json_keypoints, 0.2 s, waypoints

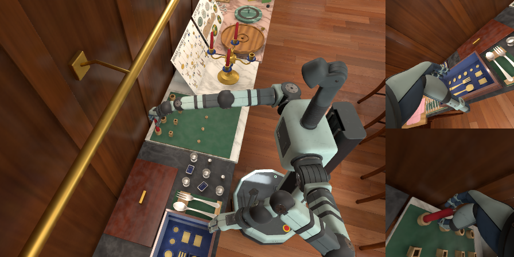R 735 -260 132, 0 0 -100, 78 -62 0, 30, tips 13 18 105, 20 61 105, 5 60 105, -9 34 55. L 424 370 354, 0 0 -100, -100 -1 0, 81, tips 13 10 103, 18 -89 104, 3 -89 105, -11 -90 102. Base. Camera 524 618 1344, 0 -56 -83, -100 2 -2
{"right": {"points": [734.9, -260.2, 252.4, 715.6, -244.6, 132.3, 754.8, -275.9, 132.4], "thumb": [12.6, 17.9, 104.7], "index": [19.7, 60.9, 105.4], "middle": [5.1, 60.5, 105.1], "ring": [-8.6, 33.9, 55.1]}, "left": {"points": [423.8, 369.8, 474.1, 373.6, 369.9, 354.1, 474.2, 370.4, 354.1], "thumb": [12.6, 10.3, 103.3], "index": [17.7, -89.0, 104.3], "middle": [3.4, -89.5, 105.3], "ring": [-10.5, -90.1, 102.1]}, "base": [0.0, 0.0, 0.000]}

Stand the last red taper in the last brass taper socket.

{"right": {"points": [734.9, -260.2, 251.8, 716.0, -244.8, 131.8, 754.4, -275.5, 131.8], "thumb": [12.7, 19.3, 104.7], "index": [19.7, 59.9, 105.4], "middle": [5.2, 60.2, 105.1], "ring": [-8.6, 33.9, 55.2]}, "left": {"points": [424.0, 369.9, 474.0, 373.7, 369.9, 354.0, 474.3, 370.5, 354.1]}, "base": [0.0, 0.2, 0.001]}
